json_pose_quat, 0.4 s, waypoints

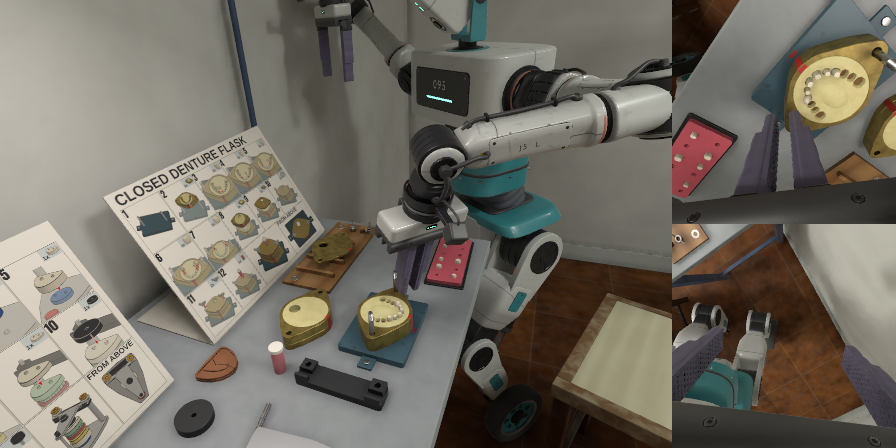R 310 -230 335, 0 0 -100, 0 -100 0, 128. L 470 352 67, 0 -28 -96, 100 -1 1, 13. Base. Camera 786 852 497, -32 -83 -46, -91 41 -9
{"right": {"position": [0.310, -0.230, 0.335], "rotation": [0.000, -1.000, 0.000, 0.000], "gripper": 0.128}, "left": {"position": [0.470, 0.352, 0.067], "rotation": [0.103, 0.704, 0.696, -0.098], "gripper": 0.013}, "base": [0.000, 0.000, 0.000]}

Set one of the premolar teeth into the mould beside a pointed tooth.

{"right": {"position": [0.310, -0.230, 0.336]}, "left": {"position": [0.364, 0.321, 0.061], "rotation": [0.015, 0.895, 0.444, -0.025], "gripper": 0.017}}
